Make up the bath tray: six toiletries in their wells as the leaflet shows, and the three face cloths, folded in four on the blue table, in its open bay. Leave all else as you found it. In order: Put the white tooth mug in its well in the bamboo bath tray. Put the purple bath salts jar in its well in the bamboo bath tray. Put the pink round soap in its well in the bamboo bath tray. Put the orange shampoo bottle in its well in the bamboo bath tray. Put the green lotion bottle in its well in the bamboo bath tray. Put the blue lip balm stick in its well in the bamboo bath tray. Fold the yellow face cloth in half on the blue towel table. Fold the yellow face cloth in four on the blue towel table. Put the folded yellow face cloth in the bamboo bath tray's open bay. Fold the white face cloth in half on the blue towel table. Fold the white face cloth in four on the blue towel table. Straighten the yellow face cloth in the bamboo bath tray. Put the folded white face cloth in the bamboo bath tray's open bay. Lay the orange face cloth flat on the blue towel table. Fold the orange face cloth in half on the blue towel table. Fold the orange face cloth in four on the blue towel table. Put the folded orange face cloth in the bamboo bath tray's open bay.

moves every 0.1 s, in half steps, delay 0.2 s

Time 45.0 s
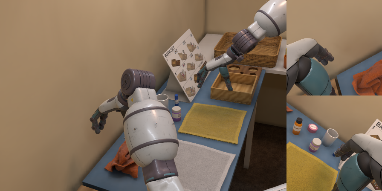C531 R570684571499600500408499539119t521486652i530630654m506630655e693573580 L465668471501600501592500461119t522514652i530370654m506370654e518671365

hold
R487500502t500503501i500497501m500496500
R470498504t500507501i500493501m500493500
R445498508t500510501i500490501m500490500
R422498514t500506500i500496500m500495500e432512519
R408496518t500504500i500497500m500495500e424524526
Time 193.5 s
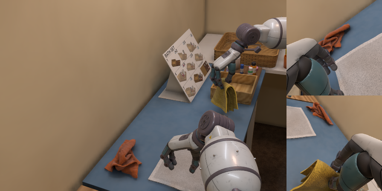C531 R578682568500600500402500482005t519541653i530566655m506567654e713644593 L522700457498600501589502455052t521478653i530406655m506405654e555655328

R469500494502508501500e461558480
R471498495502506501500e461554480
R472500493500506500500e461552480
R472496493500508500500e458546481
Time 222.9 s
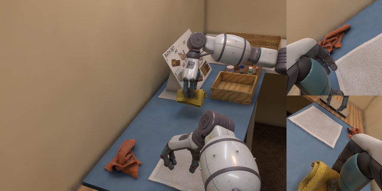C531 R544693571499600499454499411011t520533654i525565655m506565655e659665583 L522700457498600501589502455052t521478653i530406655m506405654e555655328

R500500500
hold
hold
hold
hold
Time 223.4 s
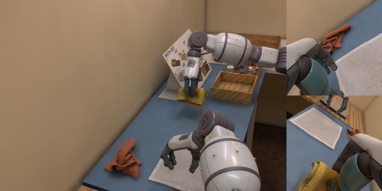C531 R544692571499600499454499411011t520533654i525565655m506565655e660665583 L522700457498600501589502455052t521478653i530406655m506405654e555655328

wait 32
R516496504
R536494506
R562490512
R577486513499498502500
R587484516
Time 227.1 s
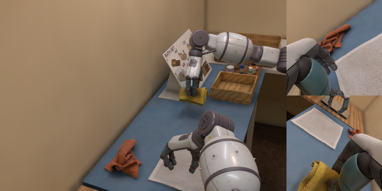C531 R549692572499600499454499411011t520533654i525565655m506565655e666665585 L521701457498600501589502455052t521478653i530406655m506405654e555655328

R586486514498498499500
R584488517
R581488522499498497500
R581488531
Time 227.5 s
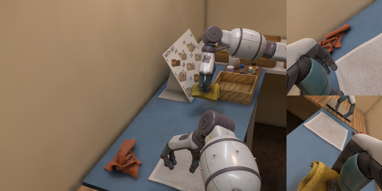C531 R566689575498600499456498410011t520533654i525565655m506565655e683661589 L522700457498600501589502455052t521478653i530406655m506405654e555655328

R578490541498498499500e575458517
R571494553
R562496562
R553500569501498498500
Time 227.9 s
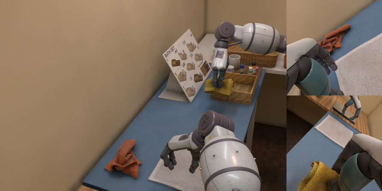C531 R582687582499600498457498410011t520533654i525565655m506565655e699653592 L522700457498600501589502455052t521478653i530406655m506405654e555655328

R549500573
R548500575
R549500573
R549502573
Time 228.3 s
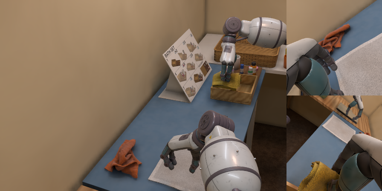C531 R593687596499600498457498410011t520533654i525565655m506565655e707647593 L522700457498600501589502455052t521478653i530406655m506405654e555655328

R547504572500498500500
R545520568
R538538560
R526562540
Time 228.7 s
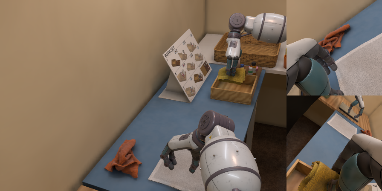C531 R602687610498600498458497409011t520533654i525565655m506565655e712643594 L522700457498600501589502455052t521478653i530406655m506405654e555655328

R512574520e499518493
R504570505
R500552500
R499528497
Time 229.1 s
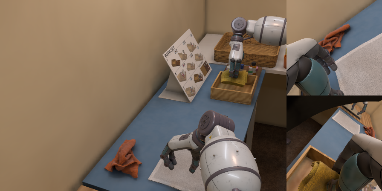C531 R607700618499600498458497409011t520533654i525565655m506565655e712646593 L522700457498600501589502455052t521478653i530406655m506405654e555655328

hold
hold
hold
hold
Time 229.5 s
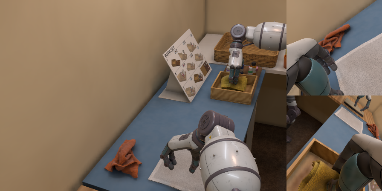C531 R607705617499600498458498409011t520533654i525565655m506565655e712648592 L522700457498600501589502455052t521478653i530406655m506405654e555655328

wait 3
R501504503
R501508503
R501514503
R501516503501500498500
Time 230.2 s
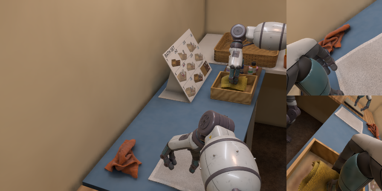C531 R607705618499600498458498409011t520533654i525565655m506565655e711648592 L522700457498600501589502455052t521478653i530406655m506405654e555655328

R501520503
R501520503
R503520504
R503518506
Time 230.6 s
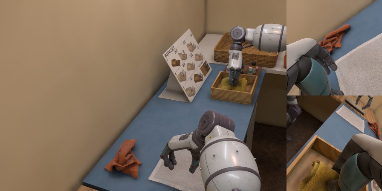C531 R607709618500600499458499409011t520533654i525565655m506565655e711650592 L522700457498600501589502455052t521478653i530406655m506405654e555655328

R502518508
R502518508
R502516508
R505516507
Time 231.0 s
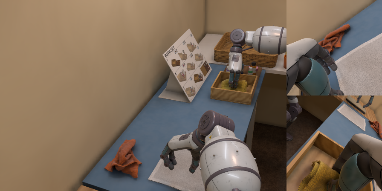C531 R608713620500600498458498409011t520533654i525565655m506565655e710651591 L522700457498600501589502455052t521478653i530406655m506405654e555655328

R503514506
R503512506
R500508504
hold
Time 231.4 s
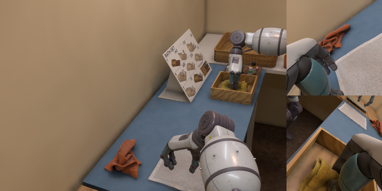C531 R609715621500600499458498409011t520534654i525565655m506565655e709652591 L522700457498600501589502455052t521478653i530406655m506405654e555655328

hold
hold
hold
R500502500
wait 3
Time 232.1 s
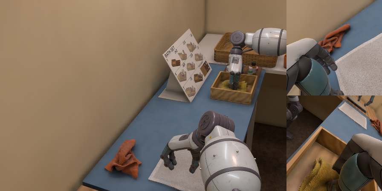C531 R609715621500600499458499409011t520534654i525565655m506565655e709652591 L522700457498600501589502455052t521478653i530406655m506405654e555655328

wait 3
Rt503525493i503485494m500495497
Rt502507498i503504500m500512500
Rt501487500i503530501m500534502
Rt501479500i503535500m500536501
Rt501476500i502531498m501528498
Rt500482499i502521496m501517496
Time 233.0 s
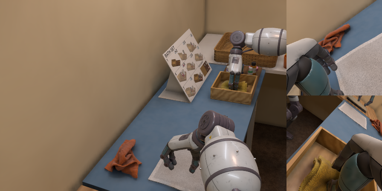C531 R609715621500600499458499409035t521529653i528583656m506587656e709652591 L522700457498600501589502455052t521478653i530406655m506405654e555655328

R500500500i501513497m500510497
Rt500501500
Rt500504500i500497501m500499500
Rt500509500i499493502m500499501
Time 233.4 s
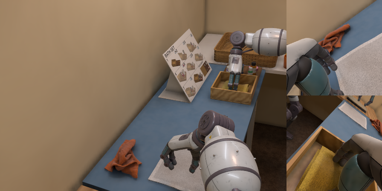C531 R609716621500600499458499409082t521507653i530611653m506610653e709652591 L522700457498600501589502455052t521478653i530406655m506405654e555655328

Rt501513500i499489502m500496502
Rt501517499i499487501m500495501
Rt501514499m500494500
Rt500507500i500493500m500494500
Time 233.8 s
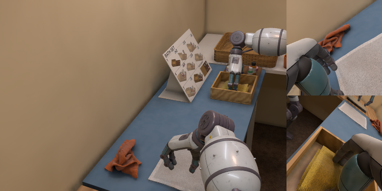C531 R609715621500600499458499409066t522519653i530603655m506608654e709652591 L522700457498600501589502455052t521478653i530406655m506405654e555655328

Ri500496499m500495500
Rt499499500m500496500
Rm500496500
Ri500499500
